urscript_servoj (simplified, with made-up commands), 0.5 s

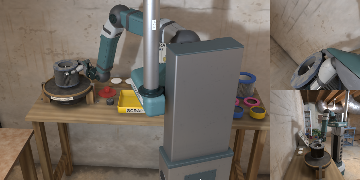R joints -33 76 87 -65 84, 634 421 206, 32 93 -17, 94 -33 0, 96, tips 14 -17 119, 21 119 115, 4 119 116. Torso joints 806. Camera -1011 473 968, 84 -21 -49, -26 -97 -2
servoj([-0.5833, 1.3233, 1.5199, -1.1344, 1.4668])
rq_move(0)
set_thumb([0.014, -0.017, 0.119])
set_index([0.021, 0.119, 0.115])
set_middle([0.004, 0.119, 0.116])
set_torso([0.806])

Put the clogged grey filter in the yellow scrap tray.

servoj([-0.5829, 1.2781, 1.5593, -1.1286, 1.4664])
set_thumb([0.017, 0.005, 0.125])
set_index([0.020, 0.105, 0.120])
set_middle([0.004, 0.112, 0.118])
